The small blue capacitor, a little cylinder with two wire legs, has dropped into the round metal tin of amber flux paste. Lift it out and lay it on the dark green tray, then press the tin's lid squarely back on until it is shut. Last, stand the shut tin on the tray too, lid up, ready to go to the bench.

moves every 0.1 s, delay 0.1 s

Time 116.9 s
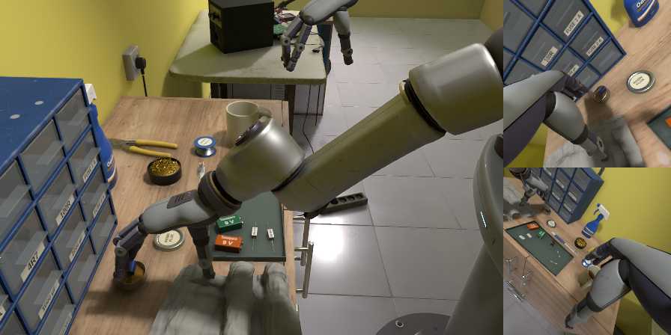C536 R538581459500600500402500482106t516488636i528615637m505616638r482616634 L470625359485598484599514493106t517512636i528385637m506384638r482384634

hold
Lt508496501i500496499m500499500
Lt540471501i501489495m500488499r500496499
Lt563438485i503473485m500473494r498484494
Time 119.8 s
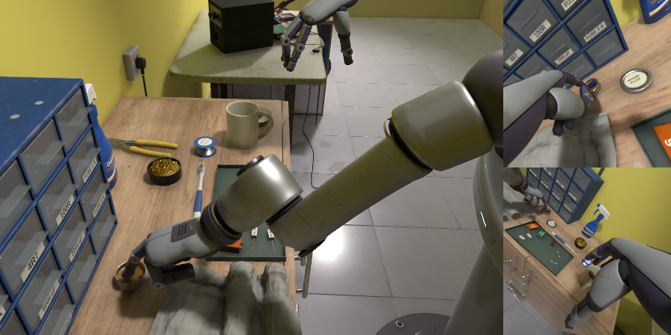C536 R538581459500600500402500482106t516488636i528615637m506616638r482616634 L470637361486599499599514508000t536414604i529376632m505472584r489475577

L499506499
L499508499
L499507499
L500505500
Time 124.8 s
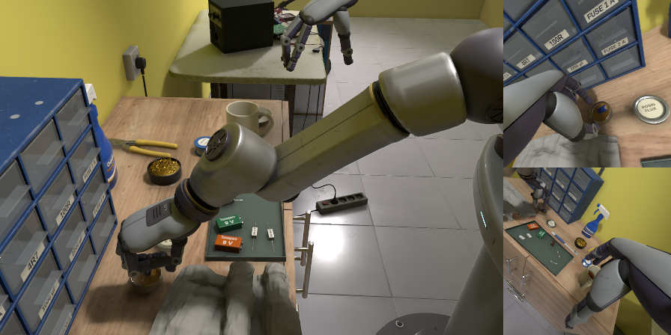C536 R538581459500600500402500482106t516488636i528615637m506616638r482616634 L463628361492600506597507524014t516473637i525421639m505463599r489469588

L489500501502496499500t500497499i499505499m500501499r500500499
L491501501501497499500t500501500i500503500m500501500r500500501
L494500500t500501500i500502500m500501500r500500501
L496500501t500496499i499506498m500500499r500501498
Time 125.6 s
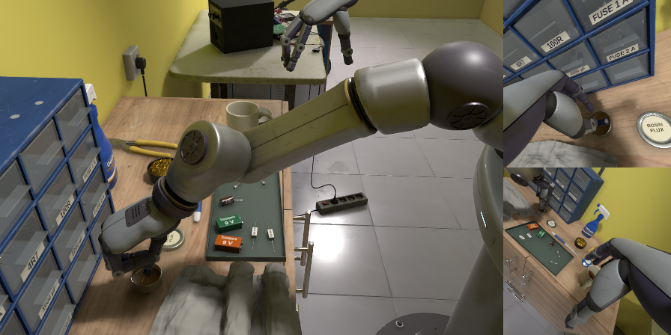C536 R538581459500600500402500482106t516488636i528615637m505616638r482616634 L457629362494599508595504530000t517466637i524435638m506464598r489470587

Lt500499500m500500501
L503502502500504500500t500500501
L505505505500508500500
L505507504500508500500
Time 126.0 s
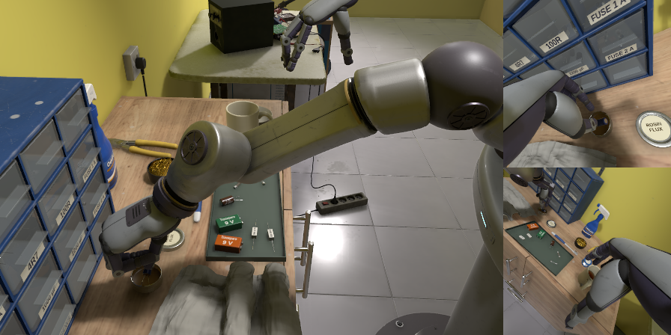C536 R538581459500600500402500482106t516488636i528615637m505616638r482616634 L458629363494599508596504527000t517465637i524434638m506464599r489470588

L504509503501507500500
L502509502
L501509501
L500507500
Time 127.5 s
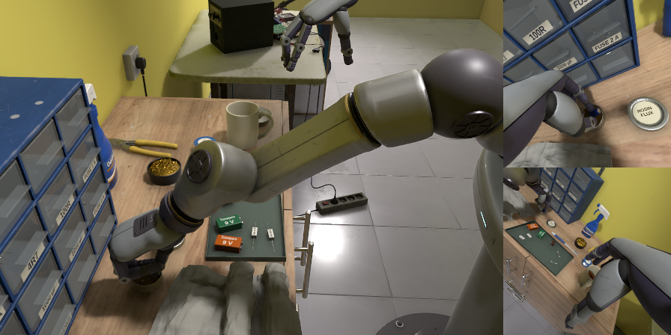C536 R538581459500600500402500482106t516488636i528615637m505616638r482616634 L459635364495599509598504518000t517462636i524437638m505464598r489470587

L500495501m500502495r500501495
L499492500i499504499m500502495r500501495
L499490500m500502495r500501495
L500487500t500494498m500502495r500501495
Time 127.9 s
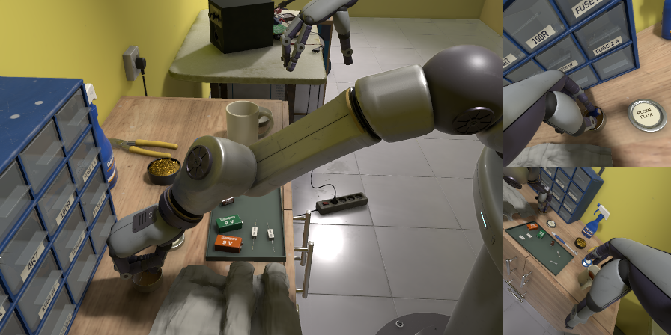C536 R538581459500600500402500482106t516488636i528615637m505616638r482616634 L459632364495599509598504518000t517462637i523437637m506465594r489472581

L500484499i499505498m500502495r500501495
L500485500
L500488501m500502495r500500497
hold
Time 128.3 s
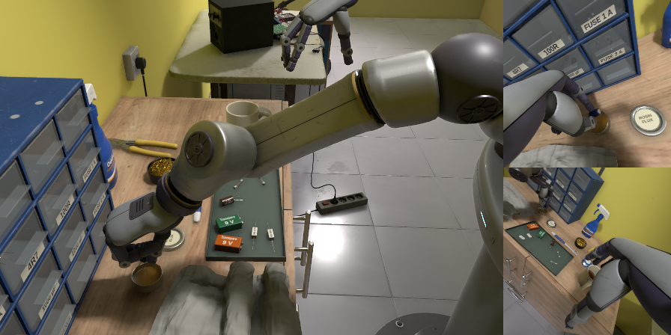C536 R538581459500600500402500482106t516488636i528615637m505616638r482616634 L459626364495599509598504518000t517462636i523438637m505466591r489473575

L500498499i500504499m500501495r500499498
Lm500501495r500499498
hold
L500500500t501494499m500501495
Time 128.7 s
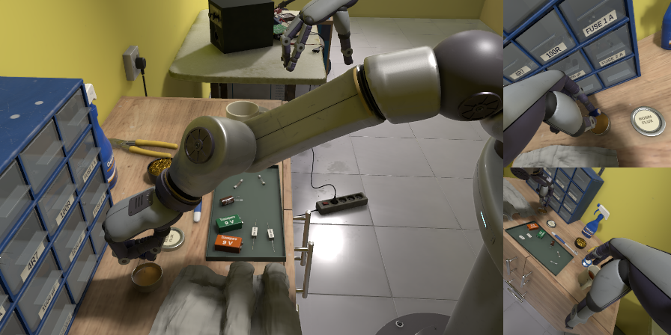C536 R538581459500600500402500482106t516488636i528615637m506616638r482616634 L459625364495599509598504518000t516461636i523437638m505467587r489472573

hold
L503500504
L507500509499500500500
L513499518498500500500i499506498m500500498
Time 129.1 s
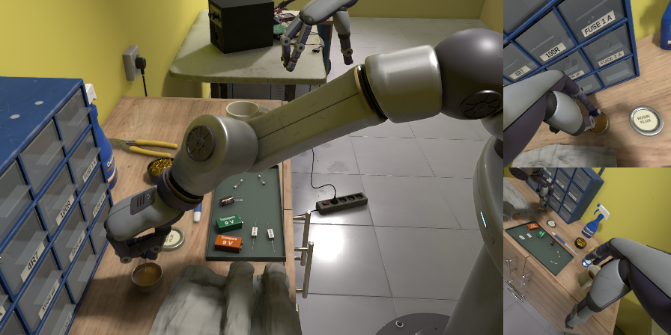C536 R538581459500600500402500482106t516488636i528615637m505616638r482616634 L460625365495599509598504518000t516461637i523437638m505468584r489472572

L519499528496500500500
L525499537494499501500
L529499541493498501500
L531498544492499500500
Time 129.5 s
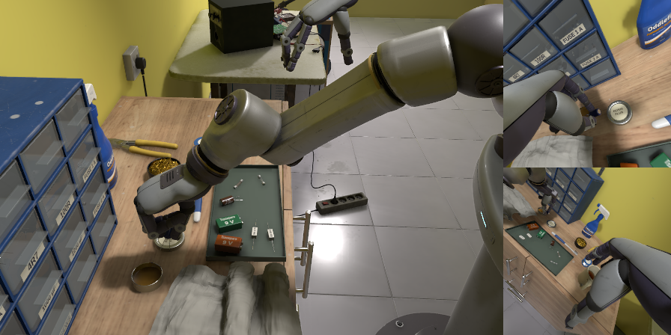C536 R538581459500600500402500482106t516488636i528615637m505616638r482616634 L469625378494600501598506519000t516461637i523437638m505467582r489472572

L530499544492499500500
L530499544492498501500
L530499544492498500500
L530499544492499500500
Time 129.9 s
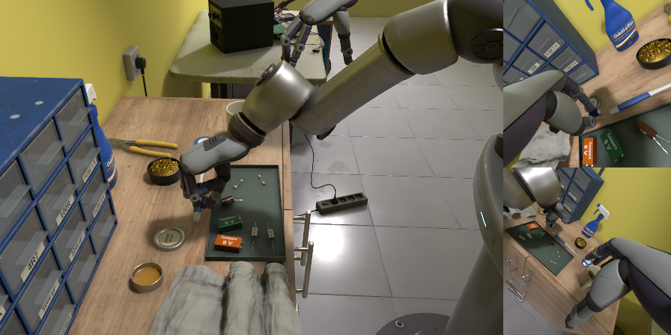C536 R538581459500600500402500482106t516488636i528615637m506616638r482616634 L482624397493599489597510521000t516461637i523437638m505467582r489472572

L531499545492499500500
L530500543492499500500
L530502543493499500500
L525510535495499500500
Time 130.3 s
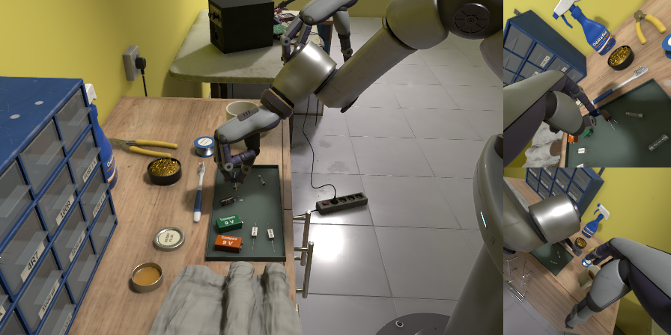C536 R538581459500600500402500482106t516488636i528615637m505616638r482616634 L495623416492597477597512521000t516461637i523437638m506467582r489472572

L518520526
L510525515
L505522506
L501518502
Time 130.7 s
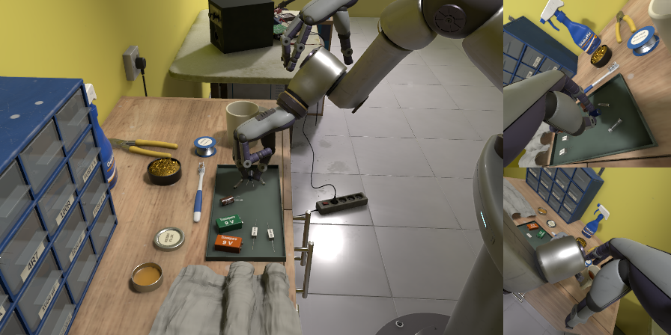C536 R538581459500600500402500482106t516488636i528615637m505616638r482616634 L502632426493596474597513521000t516461637i523437638m505467582r489472572

L500513501
L500508500
hold
hold
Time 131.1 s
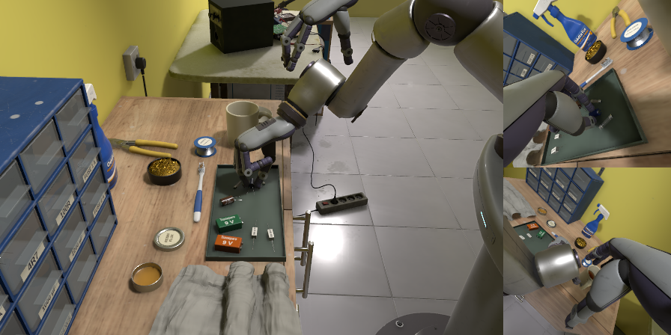C536 R538581459500600500402500482106t516488636i528615637m506616638r482616634 L502636427493596474597513521000t516461637i523437638m505467582r489472572

Lt502497499i500503499
Lt500501500i500501500
Li500499500
Lt500502500i500498500
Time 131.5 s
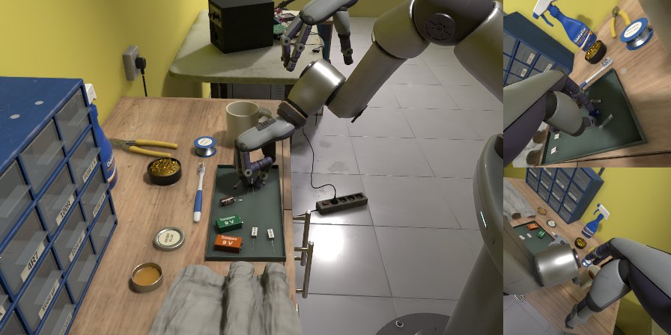C536 R538581459500600500402500482106t516488636i528615637m505616638r482616634 L502636427493596474597513521000t516461636i524436638m505467582r489472572

Lt500503500
Lt500504500i500498499
Lt500505501i500497500
Lt500506501i500498500
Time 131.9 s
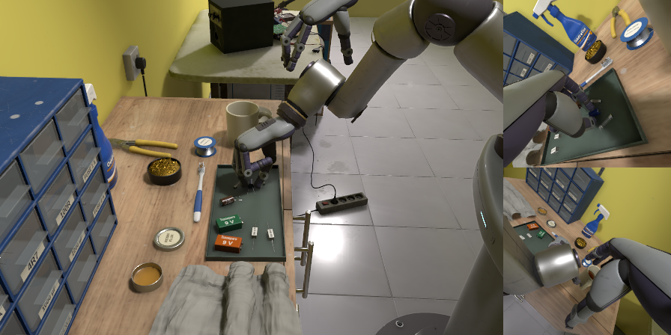C536 R538581459500600500402500482106t516488636i528615637m505616638r482616634 L502636426493596474597513521000t516462636i524434638m505468582r489472572

Lt500507501m500500501
hold
Lt500506501
Lt501506501
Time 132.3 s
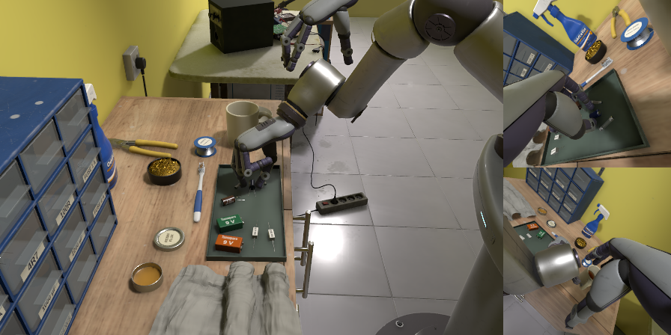C536 R538581459500600500402500482106t516488636i528615637m506616638r482616634 L502636426493596474597513521000t516465636i524432638m506468583r489472572

hold
L500497500t501513501i500494500m500499507r500500507
L500490500t501520501i501488500m500498510r500499510
L498482498t501521500i502483500m500497510r500499512
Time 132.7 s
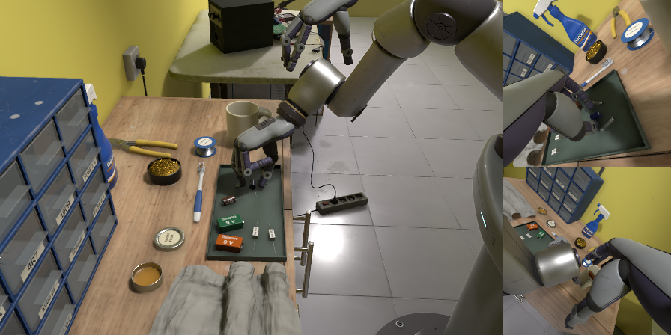C536 R538581459500600500402500482106t516488636i528615637m506616638r482616634 L502635426493596474597513521008t516473637i524429638m505467586r489472576

L495475495t500515500i502482501m500497509r500498509
L488478488501497500500t500507500i501487501m500498506
L480488479503493500500m500499504r500499503
L472497471505489500500i500497500
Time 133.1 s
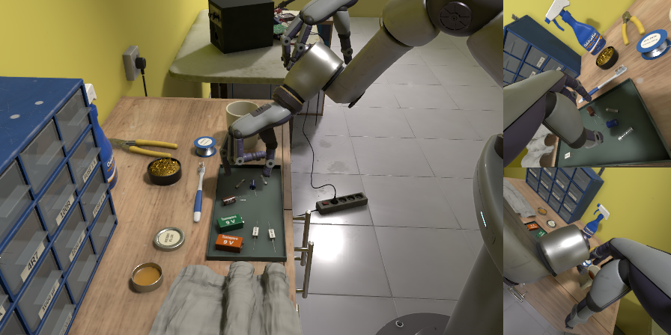C536 R538581459500600500402500482106t516488636i528615637m506616638r482616634 L498627423494597475596513525037t517491637i526409639m505464597r489470587

L468501466507486501500
L466503464507484501500
L465503463507483501500m500500501r500500501
L465504464508483501500
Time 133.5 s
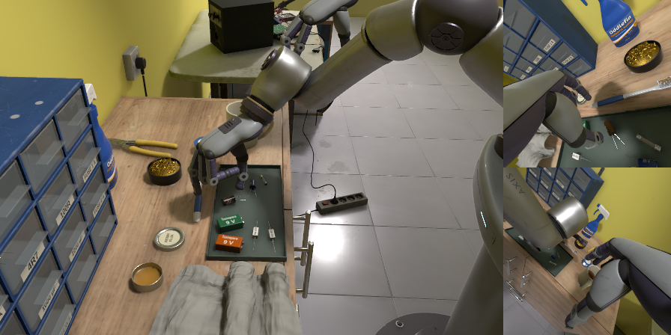C536 R538581459500600500402500482106t516488636i528615637m505616638r482616634 L485627408498599484588509546038t517491637i526408639m505464598r489470588

L465503463508483501500
L468503466507485501500
L470503468506487502500
L476502475504490501500
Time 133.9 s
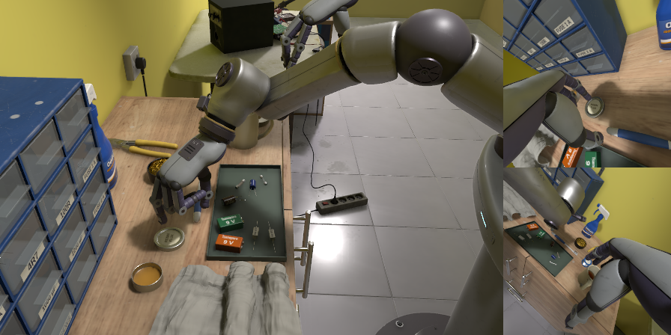C536 R538581459500600500402500482106t516488636i528615637m505616638r482616634 L471629393499600496575503567038t517491637i526408639m506464599r489470588

L483502482502494501500
L490501490
hold
hold
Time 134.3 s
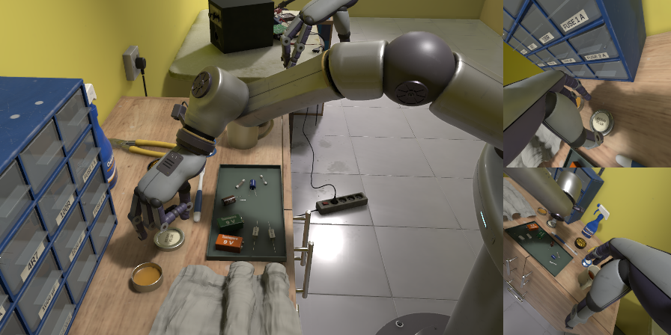C536 R538581459500600500402500482106t516488636i528615637m506616638r482616634 L464629386498600499569502572038t517491637i526408639m505464599r489470588

hold
L502506501
L503513501
L502517501
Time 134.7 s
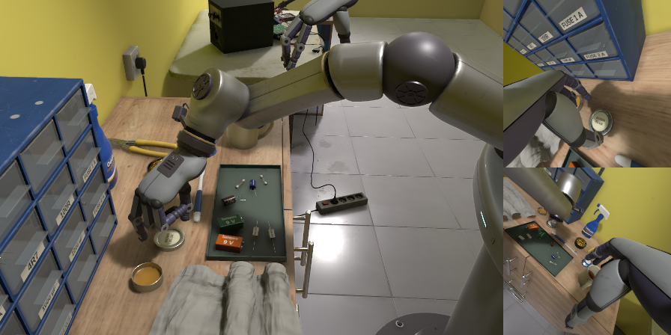C536 R538581459500600500402500482106t516488636i528615637m505616638r482616634 L465631386498600499569502572038t517491637i526408639m505464599r489470588

L501516501
L501513500
L501508500
L500504500
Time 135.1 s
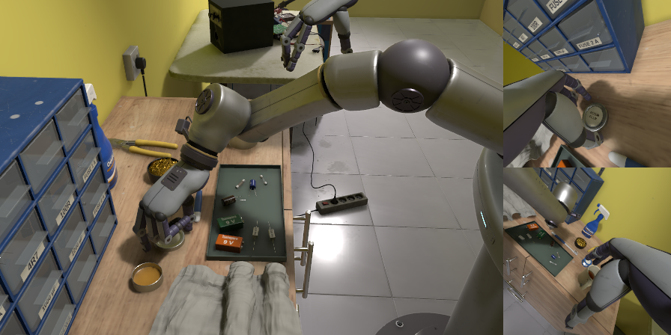C536 R538581459500600500402500482106t516488636i528615637m506616638r482616634 L465637386498600498569502572038t517491637i526408639m506464599r489470588

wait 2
Lt500498500i500501500
Lt500496500i500503500
hold
Lt500496500i500504500
Lt500496500i499504500
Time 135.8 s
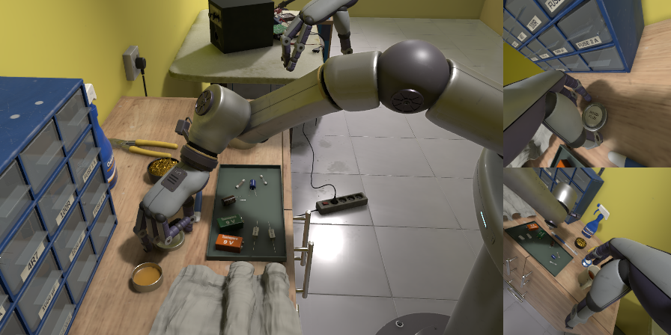C536 R538581459500600500402500482106t516488636i528615637m505616638r482616634 L465637386498600499569502572037t516490637i526410639m505464599r489470588

Li499505500
Lt500496500i499505499
Lt500495500i499506499
Li499506500
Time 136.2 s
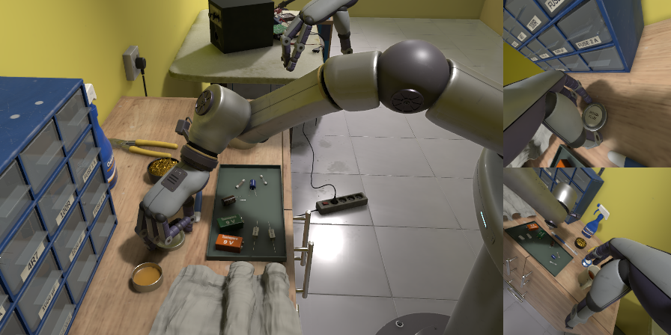C536 R538581459500600500402500482106t516488636i528615637m505616638r482616634 L465637386498600499569502572033t516489637i525416638m505464599r489470588

Lt501500500i500501500
Lt501496500i500502500m500500499r500500499
Lt501493500i500505499m500502495r500501495
Lt500492500
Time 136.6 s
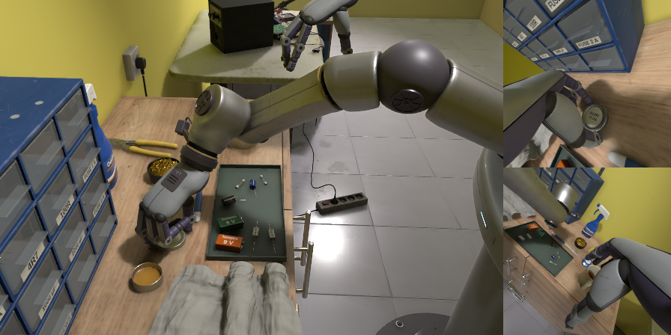C536 R538581459500600500402500482106t516488636i528615637m506616638r482616634 L465637386498600499569502572032t516490637i525418638m505464598r489470588

Lt500491500i499506499m500502495r500501495
Lm500502495r500501495
Lm500502495r500501495
Lm500502495r500501495
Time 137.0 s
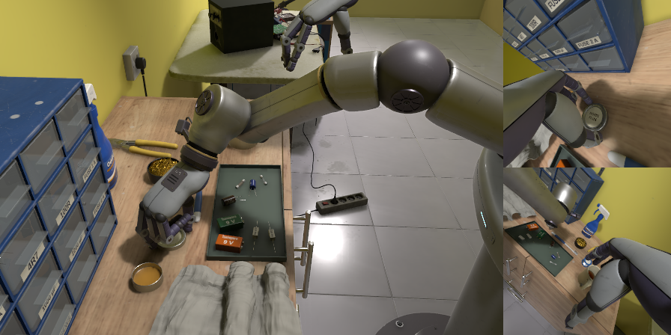C536 R538581459500600500402500482106t516488636i528615637m505616638r482616634 L465637386498600499569502572030t516489637i525419638m505466592r489471582

Lm500501495r500501495
L500498500m500501495r500501495
L500492499
L499483497t501491499i500506499m500500497r500499497
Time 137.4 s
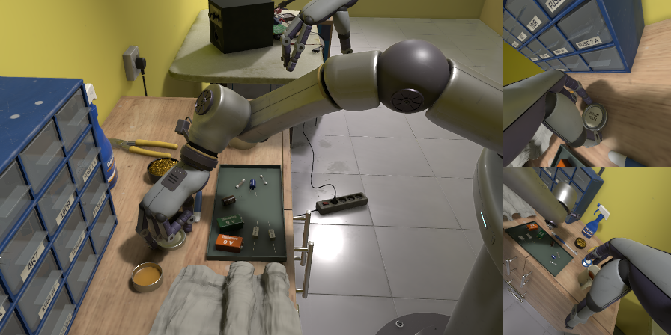C536 R538581459500600500402500482106t516488636i528615637m505616638r482616634 L465637386498600499569502572028t516488637i525419638m505468585r489472575

L499478493
L499483482
L498492472
L498498466
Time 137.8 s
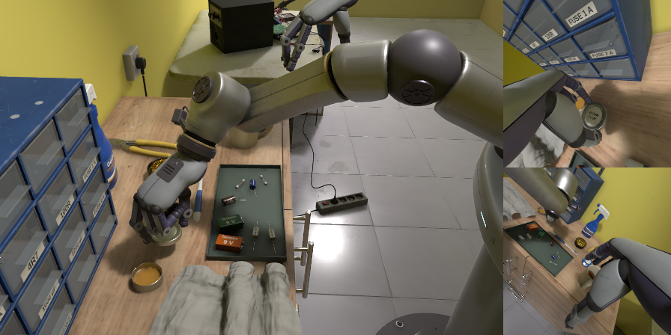C536 R538581459500600500402500482106t516488636i528615637m505616638r482616634 L465629381498600499569502572027t516487637i525418638m506468583r489471573

L498500464
L497501463
L497501466
L498500474
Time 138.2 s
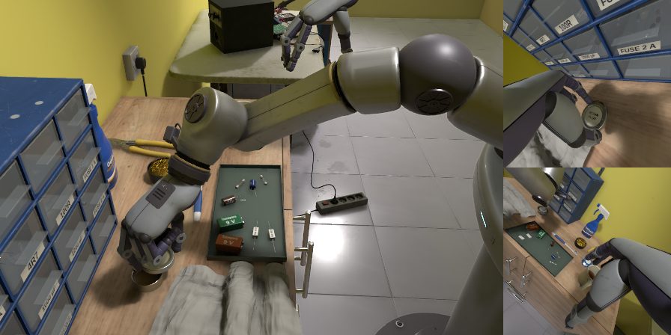C536 R538581459500600500402500482106t516488636i528615637m505616638r482616634 L464629365498600499569502572027t516487637i525418638m505468583r489471573

L499501483
L500500491
L500500497
hold
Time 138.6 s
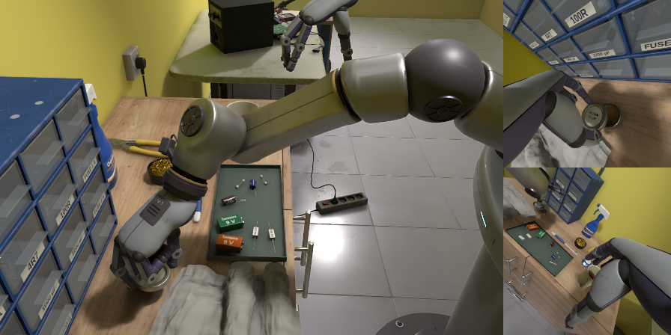C536 R538581459500600500402500482106t516488636i528615637m505616638r482616634 L464629358498600499569502572027t516487637i525418638m505468583r489471573

hold
L498503502504500503500
L496506504508500506500
L497507505510500507500
L497507505509500506500
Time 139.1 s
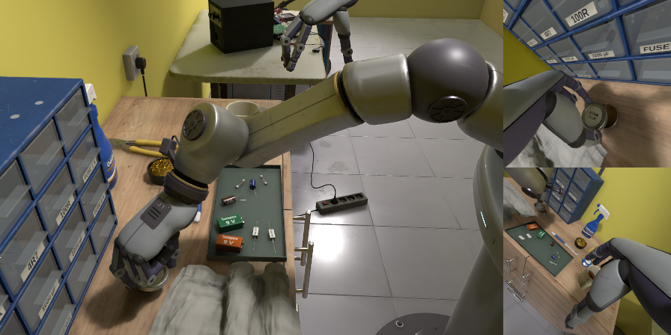C536 R538581459500600500402500482106t516488636i528615637m505616638r482616634 L462631359493600504569502572027t516487637i525418638m505468583r489471573

L497504504505500504500
L496502505
L496501504
L497501504
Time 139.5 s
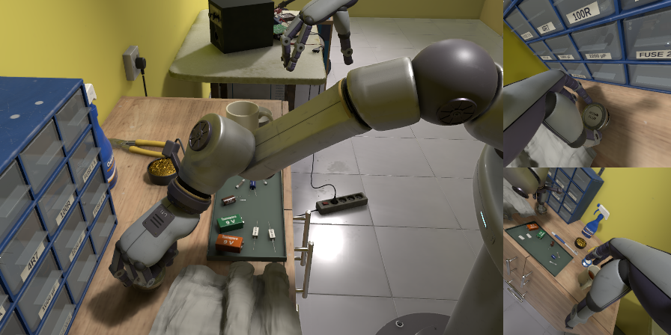C536 R538581459500600500402500482106t516488636i528615637m505616638r482616634 L461633362487598512569500572027t516487637i525418638m505468583r489471573

L497501503497500498500
L497502503494500495500
L498503504493500494500
L498503503493500494500
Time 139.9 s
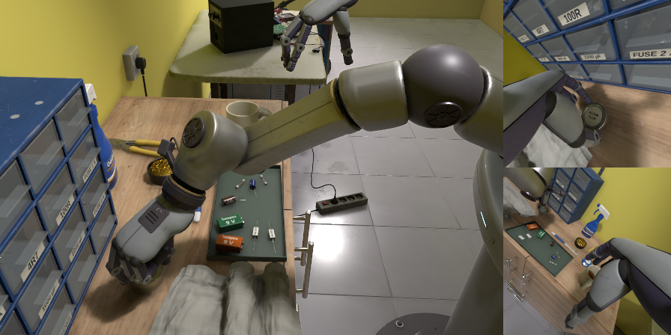C536 R538581459500600500402500482106t516488636i528615637m505616638r482616634 L459633363491599508569501572027t516487637i525418638m506468583r489471573

L499502502494500496500
L499502502495500497500
hold
L500501500499500499500
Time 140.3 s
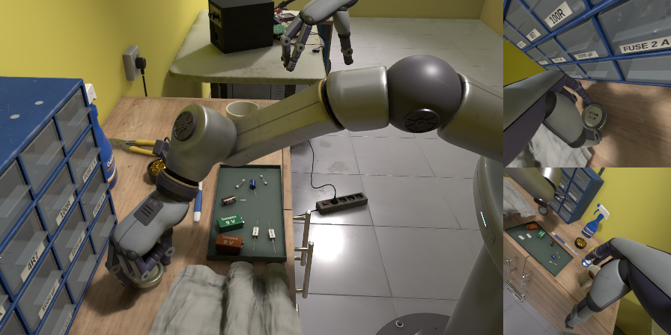C536 R538581459500600500402500482106t516488636i528615637m506616638r482616634 L459634364497600499569502572027t516487637i525418638m505468583r489471573

Lt501494500i499508499m500500499
hold
Lt501495500i499506499
Lt501498500i500502500
Lt500500499i500499500m500500501
Lt500501500i500498500
Lt500502500i500498500
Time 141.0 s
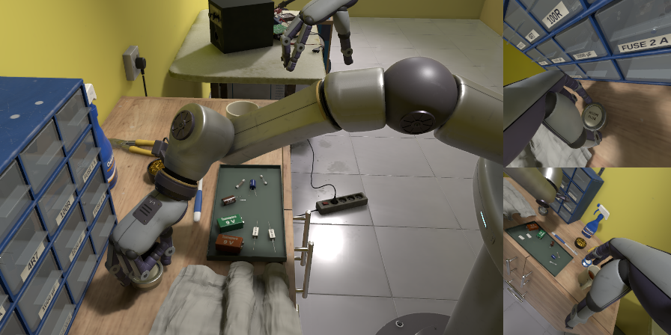C536 R538581459500600500402500482106t516488636i528615637m506616638r482616634 L459634364498600499569502572029t516488636i525417638m506468582r489471573

Lt500502500i500498500
Lt500503500i500496500
Lt500501500i500494500m500499507r500500507
Lt501499500m500497510r500499509
Lm500497510r500498510
L500499500m500497508r500498509
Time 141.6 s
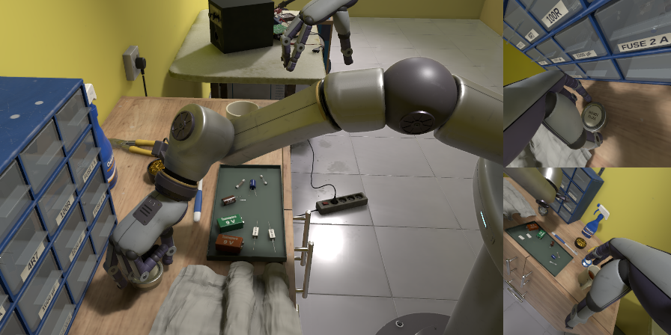C536 R538581459500600500402500482106t516488636i528615637m506616638r482616634 L459635364498600499569502572035t516491636i526411638m505467589r489471578

L500495500t500499501m500498506
L500491500r500500504
L500489500499497501500r500500502
L500490500498495503500t500499500
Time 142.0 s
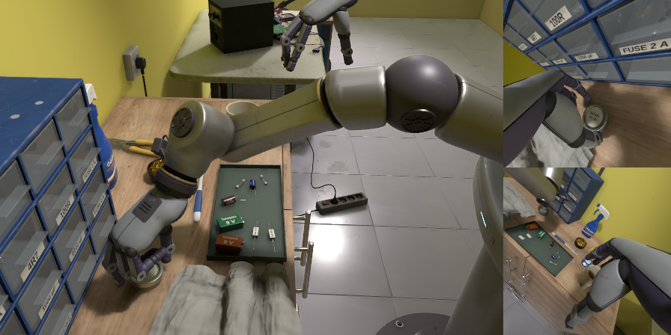C536 R538581459500600500402500482106t516488636i528615637m505616638r482616634 L459633364498600499569502572036t517489637i526410638m505464598r489469587

L500494501
hold
hold
Lt500499500i500503500
Lt500493500i499508500
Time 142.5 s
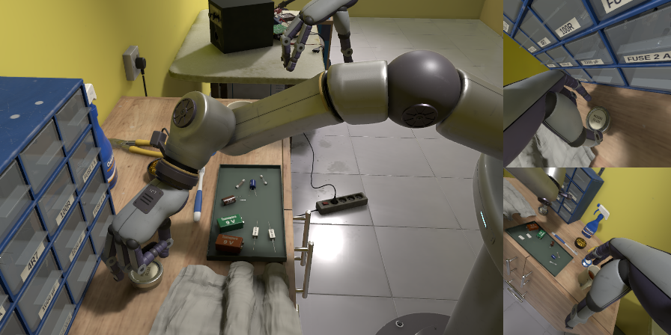C536 R538581459500600500402500482106t516488636i528615637m506616638r482616634 L459630364496600497566505575035t517488637i526410638m506464598r489470588

L500500500500499500500t500489500i499512500
Lt500489500i499512500
Lt500490500i499511500
Lt500491500i500506500
